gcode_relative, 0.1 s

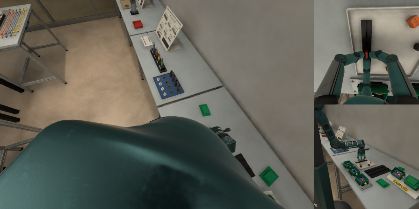R 367 -270 33, 3 4 -100, -97 -24 -4, 16, tips 0 -16 152, 14 8 152, -14 8 152. Base. Camera 86 26 859, 39 19 -90, 43 -90 0

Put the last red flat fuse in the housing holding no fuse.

G91 G1 X-0.4 Y-0.2 Z-0.3 A0.0 B0.0 C0.0 S15.9
